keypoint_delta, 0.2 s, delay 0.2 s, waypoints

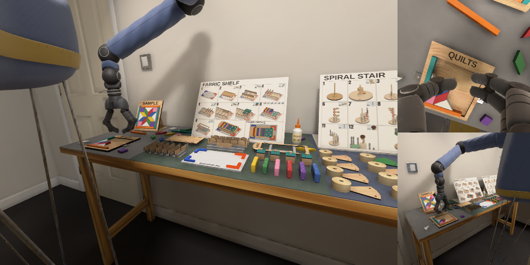R -394 207 851, 0 100 1, 99 0 -11, 26, tips 0 -25 159, 15 23 160, -15 23 161. Camera 254, -1 26 97, 100 5 0

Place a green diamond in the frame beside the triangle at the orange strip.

R613512528497501477501501521t500499500i500500500m500500500
